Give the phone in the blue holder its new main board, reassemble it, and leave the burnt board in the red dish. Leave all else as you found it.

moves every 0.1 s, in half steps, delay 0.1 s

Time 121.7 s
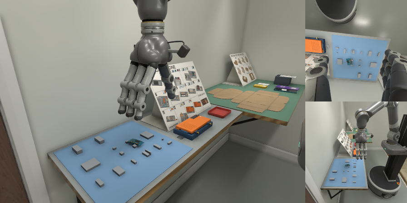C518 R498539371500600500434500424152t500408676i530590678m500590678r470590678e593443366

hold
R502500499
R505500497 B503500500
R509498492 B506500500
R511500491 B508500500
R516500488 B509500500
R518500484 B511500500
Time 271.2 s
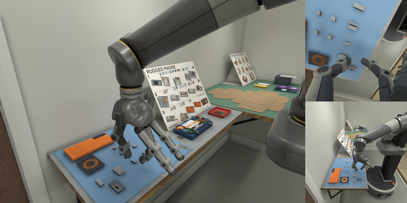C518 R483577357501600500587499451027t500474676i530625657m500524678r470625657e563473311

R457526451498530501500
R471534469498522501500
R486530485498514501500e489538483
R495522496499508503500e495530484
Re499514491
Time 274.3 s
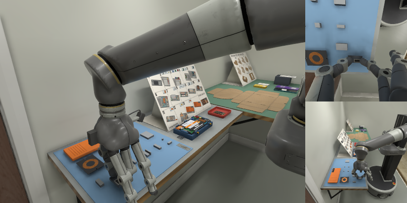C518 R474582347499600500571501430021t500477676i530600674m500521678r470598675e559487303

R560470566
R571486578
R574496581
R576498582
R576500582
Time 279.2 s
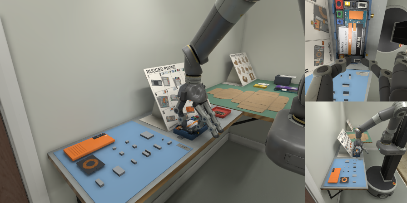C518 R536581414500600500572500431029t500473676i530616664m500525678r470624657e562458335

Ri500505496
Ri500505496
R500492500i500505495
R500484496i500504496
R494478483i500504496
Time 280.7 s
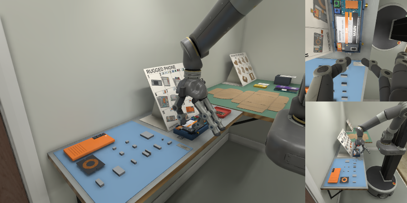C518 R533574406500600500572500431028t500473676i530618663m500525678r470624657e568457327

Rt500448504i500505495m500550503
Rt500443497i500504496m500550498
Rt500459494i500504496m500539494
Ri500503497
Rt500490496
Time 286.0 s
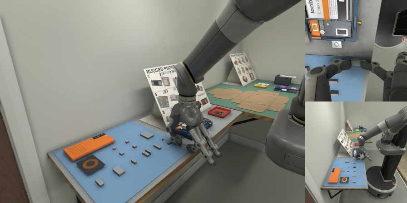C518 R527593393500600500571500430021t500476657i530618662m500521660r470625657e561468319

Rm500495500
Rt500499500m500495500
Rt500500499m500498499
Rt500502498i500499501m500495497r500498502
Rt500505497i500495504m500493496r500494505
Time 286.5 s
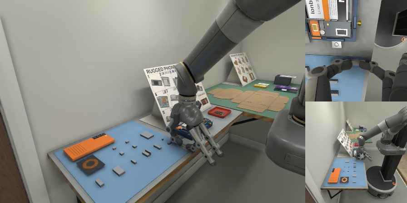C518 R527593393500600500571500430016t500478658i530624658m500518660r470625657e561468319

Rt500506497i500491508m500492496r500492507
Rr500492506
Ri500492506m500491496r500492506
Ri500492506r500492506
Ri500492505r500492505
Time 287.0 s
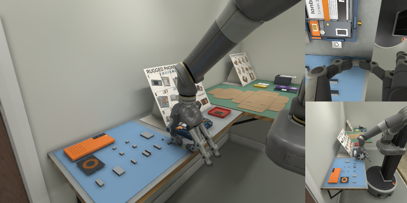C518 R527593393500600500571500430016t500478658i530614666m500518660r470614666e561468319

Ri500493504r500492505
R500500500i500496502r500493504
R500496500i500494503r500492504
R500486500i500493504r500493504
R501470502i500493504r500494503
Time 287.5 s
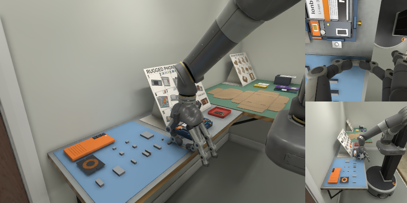C518 R527593393500600500571500430016t500478658i530604672m500518660r470602673e561467319

R505456508i500494503r500495502
R516442525
R528438544r500497501
R543452568i500498501r500498501
R553474585
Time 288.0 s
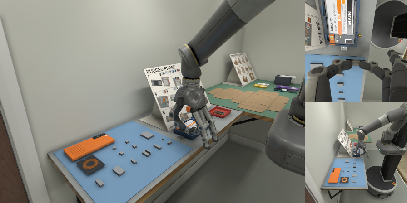C518 R533578403499600500571501430016t500478658i530597676m500518660r470595676e568459325

R559490593e484474576
R560498592
R558506589
R552512583
R541522564
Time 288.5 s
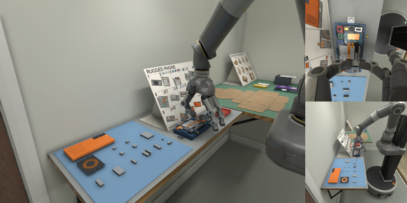C518 R549578427500600499571500430016t500478658i530595676m500518660r470594676e562454347

R528530541
R514528519
R504520507
hold
R499502498
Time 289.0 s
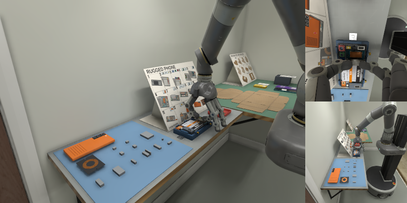C518 R553584433500600500571500430016t500478658i530595676m500518660r470594676e558456354

hold
hold
hold
R500502500
R498506501
R498506501
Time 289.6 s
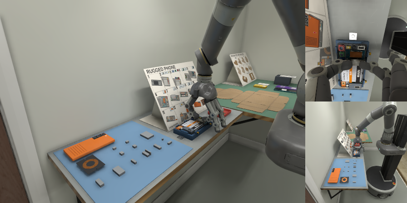C518 R552584433500600500571500430016t500478658i530595676m500518660r470594676e558456354

R500506500
R502506499
R500504500
R500504500
hold
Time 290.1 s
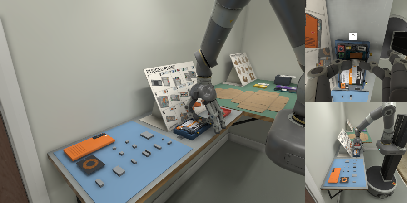C518 R552586433500600500571500430016t500478658i530595676m500518660r470594676e557457354

R500504500
R500508500
R500510500
R500512500
R500514500
R502514499
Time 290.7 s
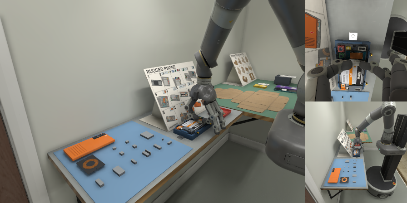C518 R552586433500600500571501430016t500478657i530595676m500518659r470594676e556457355

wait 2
R500508500
R500504500
R500500500
R500496500t500504499m500493498
Rt500501499m500498499
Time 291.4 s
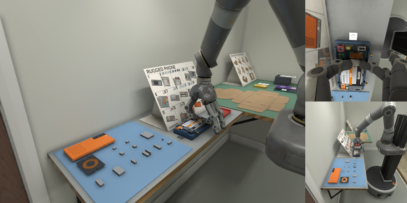C518 R552586433500600500571500430016t500478657i530595676m500518660r470594676e556457354

R500498500t500499499m500501499
Rt500498499m500503499
Rt500497499
Rt500498500i500508496m500503500r500509496
Ri500517491r500519490
Rt500499501i500521487m500502501r500523486
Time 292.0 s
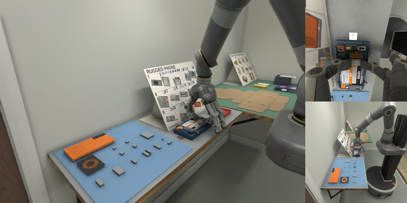C518 R552586433500600500571500430021t500476657i530599675m500521659r470599675e557457354

Ri500518487r500519487
Ri500511491
Rr500507494
R500498500i500508493r500504496
R500492500i500507494
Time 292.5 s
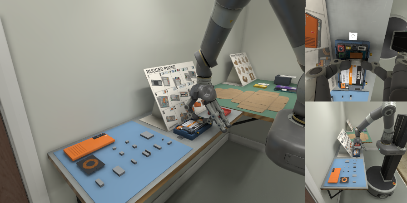C518 R552586433500600500571500430024t500475658i530617663m500522660r470622660e557457354

R499482498t500496500i500507494m500504500r500504496
R489470490500498500500t500488501i500503497m500513501
R474462481t500485507i500504496m500518510r500505496
R452466464500498500500t500485510m500515510
R433476450500496500500r500504496e513504449
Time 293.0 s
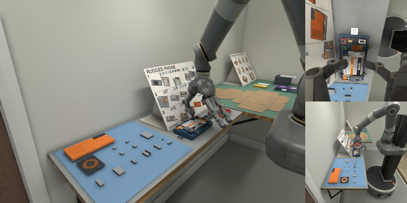C518 R546578428499600500572501431053t500462663i530623658m500539668r470623658e561455347

R421488441499496498500r500501499e506510449
R417496439499496498500
R416498437t500499501
R416498437498496501500
R415500440t500501499
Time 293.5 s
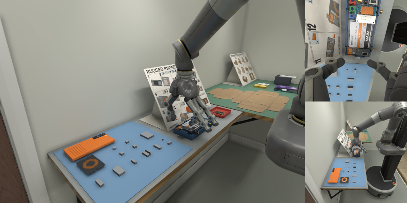C518 R523576411501600500574500433062t500456669i530625657m500541670r470624657e561460333

R412500442499496503500t500501499
R411500445499496503500
R411500445498496501500
R409502449498496501500
R408502452498496501500
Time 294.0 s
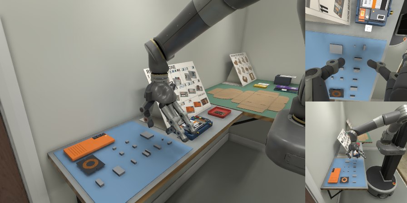C518 R499576396501600500577500436061t500457668i530625657m500541670r470624657e556469325

R410500451499496503500
R410500451499496503500
R410502451501496502500
R406502453501496502500
R407502450498496501500
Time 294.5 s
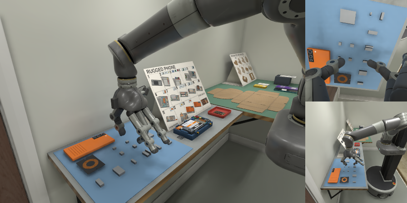C518 R473576382501600501579500438061t500457668i530625657m500541670r470624657e548480323

R408502452499496503500
R412508454499496503500
R416516456499496503500
R435530468
R457538480498498504500
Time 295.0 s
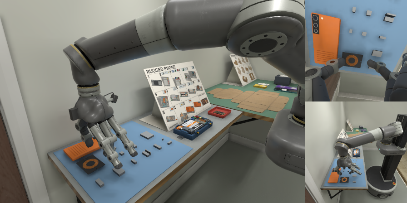C518 R452579370501600501581499441061t500457668i530625657m500541670r470624657e539491327

R479532489498498504500
R494524499
R499512503
hold
hold
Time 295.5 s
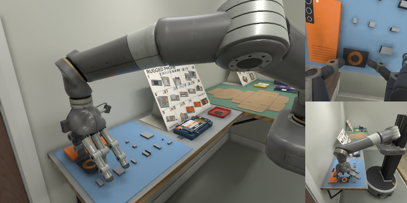C518 R447586368500600500581500441061t500457668i530625657m500541670r470624657e536497328

hold
R501504502
R501508502
R500510500
R500510500
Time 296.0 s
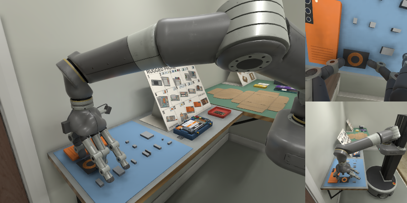C518 R448587368500600500581500441061t500457668i530625657m500541670r470624657e536497328

R501508502
R501504502
R500502500
hold
hold
hold
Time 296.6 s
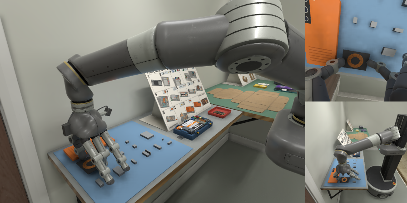C518 R448589368500600500581500441061t500457668i530625657m500541670r470624657e535498328

Rt500502497m500496494
R500502500t500504493m500495493
Rt500504493m500496493
R501502502t500503498m500499501
Rt500501504i500495504m500497502r500496503
R500500500t500500505i500494505m500496502r500494505
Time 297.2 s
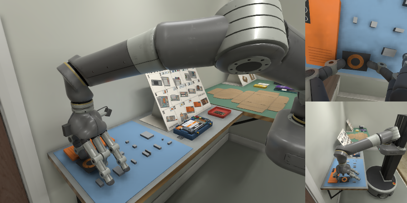C518 R448589368500600500581500442057t500459664i530624657m500540666r470624658e535499328

Ri500493506r500493506
Rt500502500i500494505m500495497r500492506
Rt500503498i500494505
Ri500493505
Rr500497502
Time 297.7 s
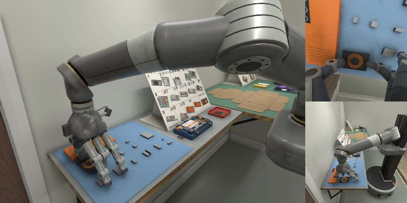C518 R448589368500600500581500441056t500458666i530614666m500538665r470613666e535499328

R500494500
R501484502
R505470504
R513458506
R535452518
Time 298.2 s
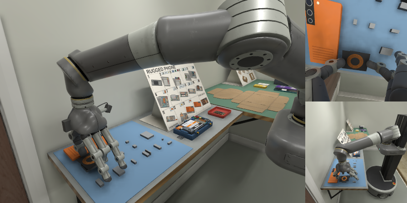C518 R449583369499600500581500441057t500458666i530611667m500538665r470612667e537495328

R561454533
R582468543
R592484548
R596494551501502497500
R597498552
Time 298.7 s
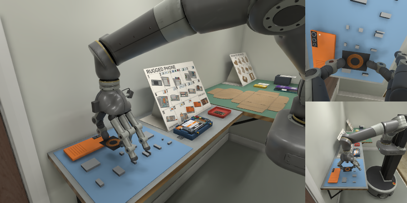C518 R471576381499600500581501441057t500458666i530611667m500538665r470612667e547479324

R597500552
R597500552
R597498552
R598498554501502497500
R596500555
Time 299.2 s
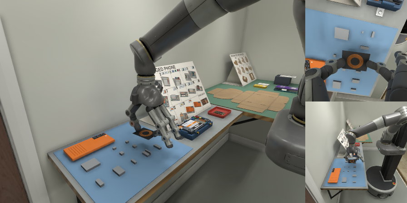C518 R495576393499600500581500441057t500458666i530611667m500538665r470612667e555469326

R596500555
R593498557
R592500560
R590502564502502499500
R587502566
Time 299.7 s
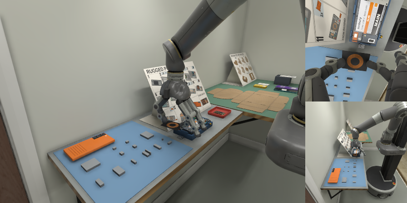C518 R521576409499600500580500440057t500458666i530611667m500538665r470612667e562459333

R583504564
R579508561
R561516549
R542522533501502497500
R521522518
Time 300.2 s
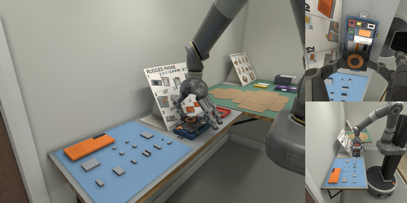C518 R541579425499600500580500440056t500458666i530611667m500538665r470612667e563454345

R507518507
hold
hold
hold
hold
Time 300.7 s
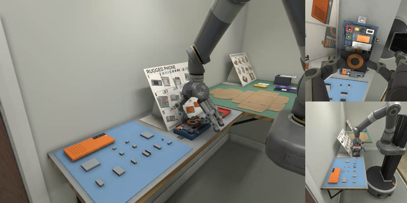C518 R542582426500600500579500439056t500458666i530611667m500538665r470612667e560455348

R500504500500506500500
R500506500500512500500
R500508500
R500506500
R503506501
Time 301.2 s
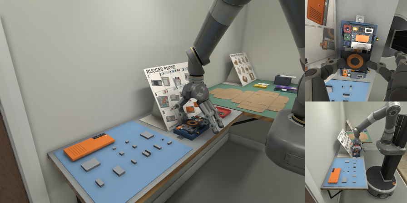C518 R542583426500600500576500435056t500458666i530611667m500538665r470612667e558457348

hold
R500504500
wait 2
Rr500499501
Rt500502500i500503498m500497501r500502498
Rt500501501i500509493m500500504r500509494
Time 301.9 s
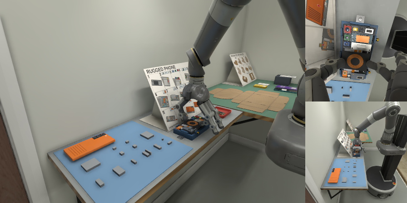C518 R543584426500600500576500435057t500458665i530611667m500538665r470611667e558457348

Rt500500502i500513490m500503505r500513490
Ri500511491m500503504
Rm500503503
R501504497500502500500t500499501m500501501r500503497
R500504500
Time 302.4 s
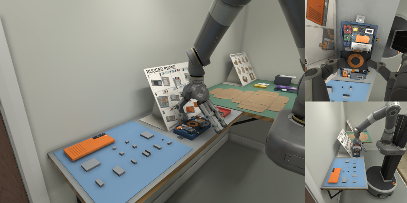C518 R543584426500600500576500435059t500459666i530624658m500542670r470622660e558457348

R500504500499504498500r500503497
R498502501t500497501r500504496
R500500500
R500498500
Rt500498501
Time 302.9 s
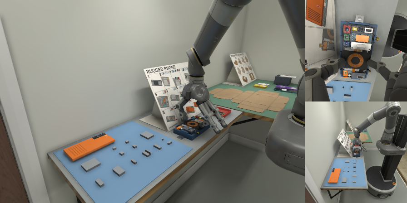C518 R542584426500600501575500433061t500458667i530625657m500542671r470622660e558457347

R500498500
Rt500500501
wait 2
R500494500
R502486499
R501478490
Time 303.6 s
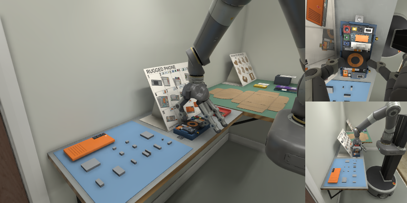C518 R542583426500600500575500433062t500457668i530625657m500542671r470622660e558457347

R501476478
R500474467
R500474460
R501480464
R500488474
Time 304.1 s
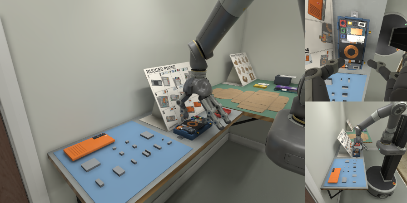C518 R543576420500600500575500433062t500457668i530625657m500542671r470622660e566454339

R500494486
hold
R500500500498500501500
hold
hold
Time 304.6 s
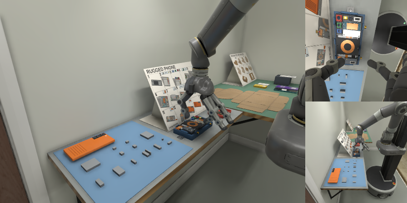C518 R542574416500600500575500433062t500457668i530625657m500542671r470622660e569453336

Rt500493504m500506503
Rt500477510m500521509
Rt500465510m500532509
Rt500459504m500540504
Rm500529499
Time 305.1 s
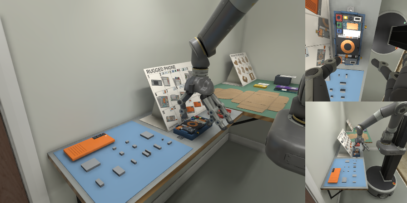C518 R543574416500600500575500433113t500431678i530625657m500568680r470622660e569453336

Rt500483497
Rt500492498
hold
R497500499t500503499m500496500r500503497
R481498493t500512500m500488500
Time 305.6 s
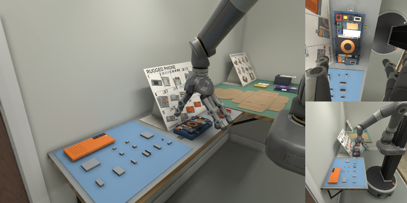C518 R542574416500600500575500433152t500407676i530625657m500590678r470622660e569453336

R463496486m500488500
R440500476t500510499m500489499
R420504470500502500500t500508499m500489499
R404508468t500507500m500489500
R399508467t500506500m500488500
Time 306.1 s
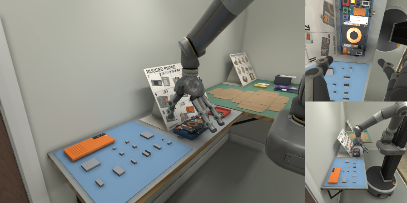C518 R530574411500600500574500433128t500422676i530625657m500573678r470621660e564458332

R398506472t500507499m500487500
R395504476499502503500t500508499m500488500
R393504480t500508499m500488500
R392502483t500509500m500488500
R392500483t500509500m500488500
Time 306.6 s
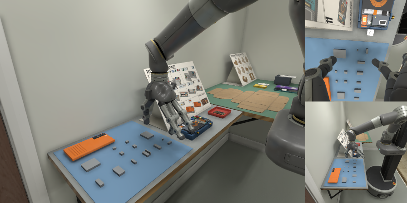C518 R498576403500600500573500432097t500433676i530625657m500554678r470621660e551472329

R392500483501502502500t500510500m500489500
R393500484t500510500m500495500
R392500486t500510500m500496500
R392500486499502503500t500510500
R393500487t500512500
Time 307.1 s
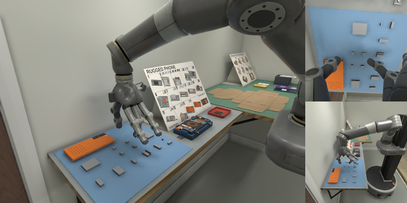C518 R471576399501600501572500431075t500444676i530625657m500543678r470621660e541483333

R394504486t500503500i500500501m500494499
R397506487t500512499i500496504m500479496r500501499
R415514489498500504500t500504500i500500501m500501500r500504496
R438522492t500512499i500497503m500491499r500502498
R465524496t500500501i500502498m500511502r500505496
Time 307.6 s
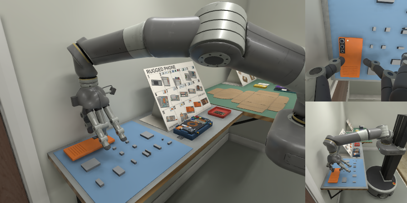C518 R442579394502600500571499430052t500457676i530624658m500532677r470620661e527502349

R486522500t500499500i500501499
R495512503m500509501
R499502503t500498500i500503497r500504496
R501498502501502502500
hold
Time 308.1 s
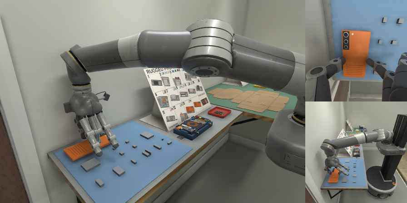C518 R439583394500600500572500430059t500457676i530623659m500540678r470623659e527504350

R501500502500500500500r500504496
Rr500503497
R498504501
R500508500
R501510502
